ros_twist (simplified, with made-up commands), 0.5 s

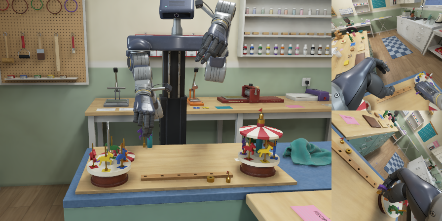R 630 -191 163, 8 -13 -99, 99 14 6, 3, tips 15 38 124, 23 56 125, 6 55 125, -10 42 57, -22 42 51. L 666 -5 434, 0 -50 -87, -100 0 0, 47, tips 15 -16 125, 24 -78 125, 7 -78 125, -10 -41 66, -21 -39 60. Base. Camera 1675 -220 470, -97 10 -21, 10 100 1

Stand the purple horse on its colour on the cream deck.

right_twist: {linear: {x: -0.070, y: -0.186, z: 0.100}, angular: {x: 0.00, y: -0.01, z: 0.57}}
right_gripper: {position: 0.000}
right_thumb: {thumb_x: 0.000, thumb_y: 0.000, thumb_z: 0.000}
right_index: {index_x: 0.000, index_y: 0.000, index_z: 0.000}
right_middle: {middle_x: 0.000, middle_y: 0.000, middle_z: 0.000}
right_ring: {ring_x: 0.000, ring_y: 0.000, ring_z: 0.000}
right_little: {little_x: 0.000, little_y: 0.000, little_z: 0.000}
left_twist: {linear: {x: 0.000, y: 0.000, z: 0.000}, angular: {x: 0.00, y: 0.00, z: 0.00}}
left_gripper: {position: 0.047}
left_thumb: {thumb_x: 0.000, thumb_y: 0.000, thumb_z: 0.000}
left_index: {index_x: 0.000, index_y: 0.000, index_z: 0.000}
left_middle: {middle_x: 0.000, middle_y: 0.000, middle_z: 0.000}
left_ring: {ring_x: 0.000, ring_y: 0.000, ring_z: 0.000}
left_little: {little_x: 0.000, little_y: 0.000, little_z: 0.000}
cmd_vel: {linear: {x: 0.000, y: 0.000}, angular: {z: 0.000}}
